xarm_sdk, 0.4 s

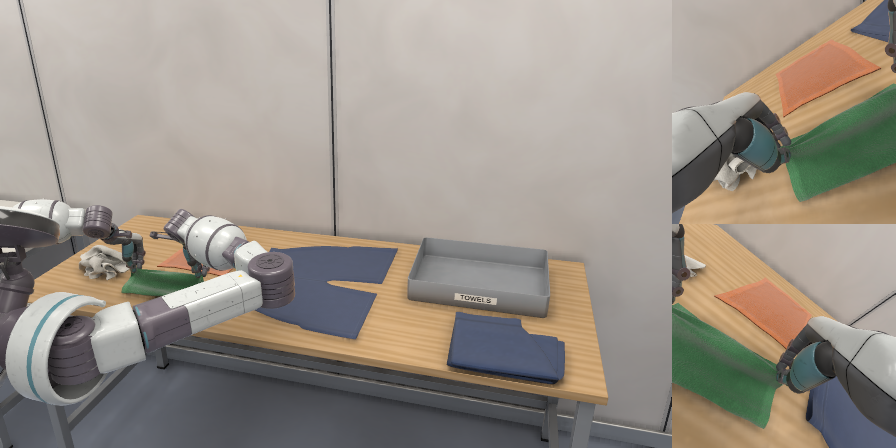R 800 -90 874, 1 0 -100, 99 11 1, 0, tips 23 53 152, 30 70 155, 6 63 153. L 777 150 871, 2 -1 -100, -99 -11 -2, 1, tips 20 -50 151, 30 -71 153, 6 -71 154. Base. Camera -722 -1092 1799, 87 29 -40, 31 -95 -2
right.set_servo_cartesian([800.4, -89.8, 874.0, 179.7, 0.0, 96.4])
right.set_gripper_position(0)
right.move_thumb(23.1, 53.0, 151.9)
right.move_index(29.5, 69.8, 155.3)
right.move_middle(6.3, 63.1, 152.8)
left.set_servo_cartesian([777.1, 150.1, 871.0, -179.0, -0.6, -83.5])
left.set_gripper_position(8)
left.move_thumb(20.4, -49.8, 151.3)
left.move_index(29.9, -71.5, 153.5)
left.move_middle(5.9, -71.2, 153.6)
base.move(0.0, 0.0, 0.0)

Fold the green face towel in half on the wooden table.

right.set_servo_cartesian([815.3, -86.8, 848.0, 179.5, 0.0, 96.4])
right.move_thumb(23.2, 63.7, 147.8)
right.move_index(29.8, 56.4, 150.5)
right.move_middle(6.5, 62.0, 152.3)
left.set_servo_cartesian([788.0, 152.3, 848.5, -178.8, -0.6, -83.5])
left.set_gripper_position(0)
left.move_thumb(22.3, -55.4, 149.5)
left.move_index(29.9, -66.7, 151.6)
left.move_middle(6.0, -69.9, 153.1)
base.move(0.1, 0.0, 0.0)
